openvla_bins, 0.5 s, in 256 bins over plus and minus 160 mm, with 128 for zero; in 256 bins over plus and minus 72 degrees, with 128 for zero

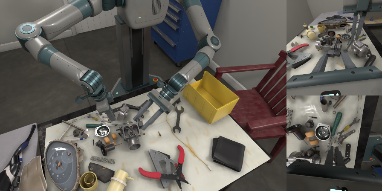R -151 107 953, 20 63 75, -23 -72 66, 8. L -15 130 919, -68 73 4, -60 -59 53, 54. Camera 815, 1 -68 -74

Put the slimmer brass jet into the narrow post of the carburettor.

129 136 135 128 129 129 18 128 128 128 128 128 128 96
